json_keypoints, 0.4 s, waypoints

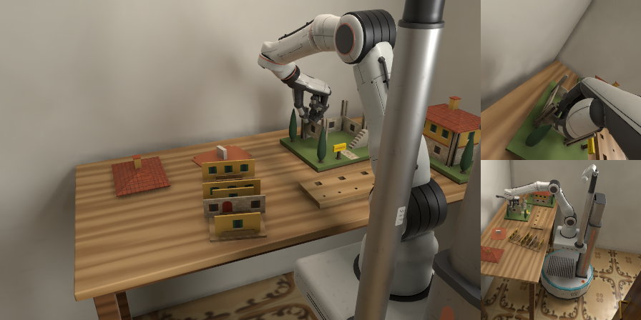R 679 -121 107, 3 -11 -99, 8 -99 11, 0, tips 21 56 176, 34 77 178, 9 77 177, -15 61 80, -31 59 73. Base. Camera -460 531 621, 84 -29 -46, -34 -94 -3
{"arm": {"points": [675.2, -107.8, 225.8, 678.1, -111.2, 105.5, 679.7, -131.1, 107.8], "thumb": [20.8, 55.7, 176.1], "index": [33.7, 77.0, 177.9], "middle": [8.6, 77.0, 177.2], "ring": [-14.8, 61.2, 79.6], "little": [-31.0, 58.5, 73.4]}, "base": [0.0, 0.0, 0.000]}

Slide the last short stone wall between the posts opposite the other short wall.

{"arm": {"points": [675.1, -107.9, 200.7, 678.1, -111.3, 80.3, 679.7, -131.1, 82.6], "thumb": [22.0, 69.8, 171.2], "index": [31.7, 70.8, 175.4], "middle": [8.1, 70.6, 174.2], "ring": [-15.1, 61.6, 78.8], "little": [-30.2, 58.3, 73.9]}, "base": [0.1, 0.0, 0.000]}
